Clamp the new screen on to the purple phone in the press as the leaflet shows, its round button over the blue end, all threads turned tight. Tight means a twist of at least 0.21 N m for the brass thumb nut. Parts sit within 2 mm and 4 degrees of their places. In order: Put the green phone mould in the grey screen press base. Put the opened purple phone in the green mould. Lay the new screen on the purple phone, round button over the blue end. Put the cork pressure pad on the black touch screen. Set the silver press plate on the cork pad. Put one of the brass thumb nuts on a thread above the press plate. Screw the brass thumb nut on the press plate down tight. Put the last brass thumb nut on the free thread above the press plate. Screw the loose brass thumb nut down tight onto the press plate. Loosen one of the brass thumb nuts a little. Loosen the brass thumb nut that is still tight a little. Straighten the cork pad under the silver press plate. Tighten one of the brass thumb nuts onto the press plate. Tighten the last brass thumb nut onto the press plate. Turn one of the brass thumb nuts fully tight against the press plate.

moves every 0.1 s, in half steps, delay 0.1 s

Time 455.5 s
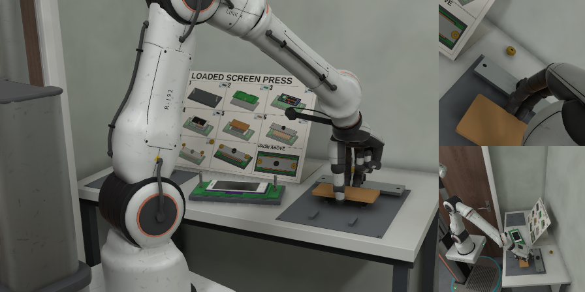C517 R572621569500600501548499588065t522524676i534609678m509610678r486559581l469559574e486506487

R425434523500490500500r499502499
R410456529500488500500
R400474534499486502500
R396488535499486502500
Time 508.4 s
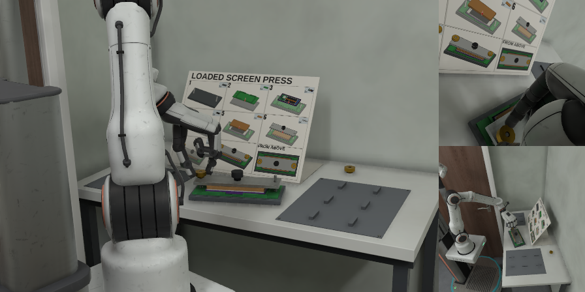C517 R487617596506600502595493529014t521541677i522588679m510563598r486559588l470558579e464504491

Rt493498500i508502500
Rt486503500i514497500
Rt482508500i516492500
Rt487510499i511491499
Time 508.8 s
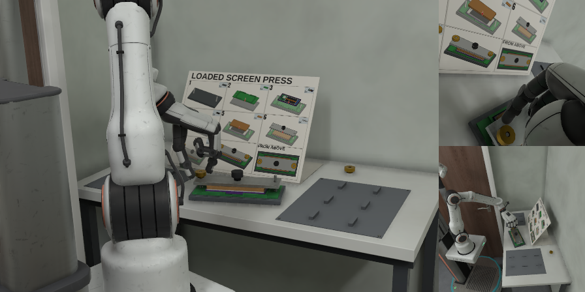C517 R487617596506600502595493529013t507542677i536588679m510563598r486559588l470558579e464504491

Rt497511499i503491498
Rt507512499i496489497
Rt511513499i493487497
Rt512508500i494491498
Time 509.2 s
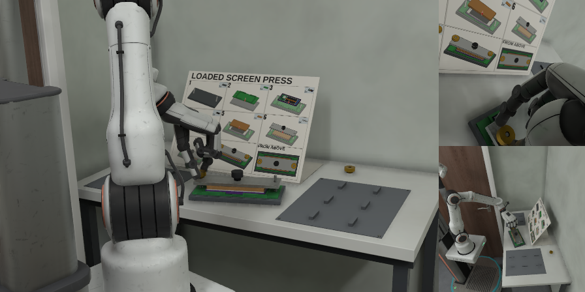C517 R487617596506600502596493529000t504551677i539580678m510563598r486559588l470558579e464504491

hold
Rt513507499i495492497
Rt514508498i494492496
Rt515508497i492492495
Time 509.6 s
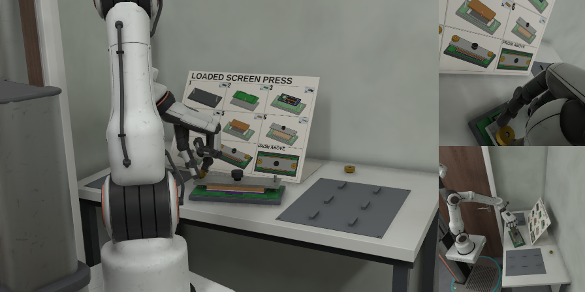C517 R487617596506600502596493529003t506549677i536581679m510563598r486559588l470558579e464504491

Rt516509497i492491496
Rt516511497i493489496
Rt514513496i494488496
Rt511514496
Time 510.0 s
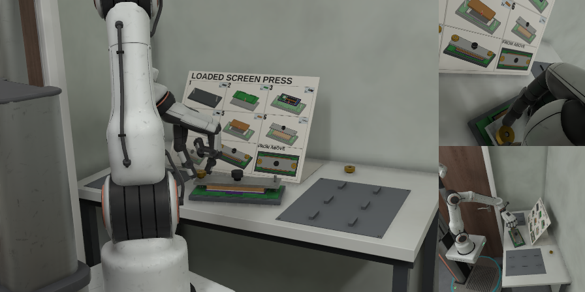C517 R487617595506600502596493529011t517543677i526587679m510563598r486559588l470558579e464504491

Rt503499499i497501499
Rt500496500i499504500
Rt500495500i500505500
Rt496497500i505503500
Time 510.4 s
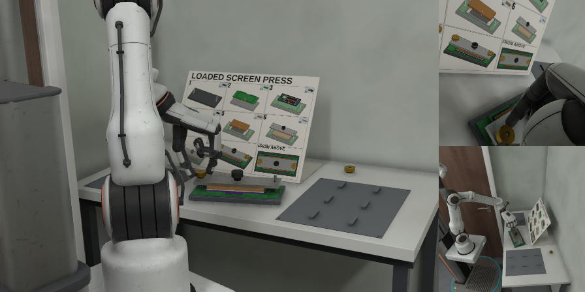C517 R487617596506600502595493529017t521539677i522590678m510563598r486559588l470558579e464504491

Rt488501500i511499500
Rt483507500i516494500
Rt484510500i514491500
Rt493510499i507491499
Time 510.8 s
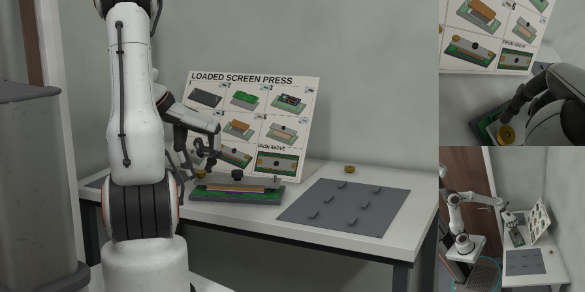C517 R487617596506600502595493529010t504544677i539586678m510563598r486559588l470558579e464504491

Rt503511499i498489498
Rt510513499i494487497
Rt512508500i494490498
hold
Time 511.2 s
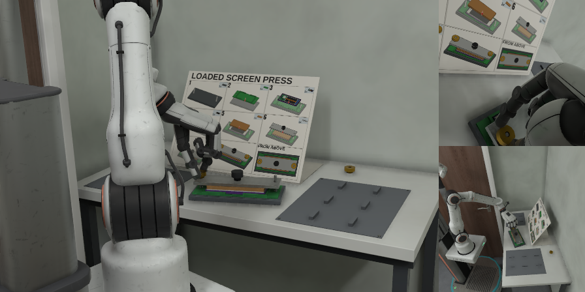C517 R487617596506600502596493529000t504551677i539578678m510563598r486559588l470558579e464504491

Rt512507499i494492497
Rt512507498i493492496
Rt514508497i493492495
Rt514509497i493492495
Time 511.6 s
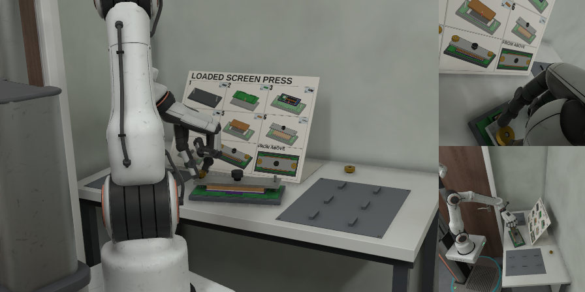C517 R487617596506600502595493529004t508547677i534582679m510563598r486559588l470558579e464504491

Rt514510497i493491496
Rt513512497i493489496
Rt512513496
Rt505499500i496501500
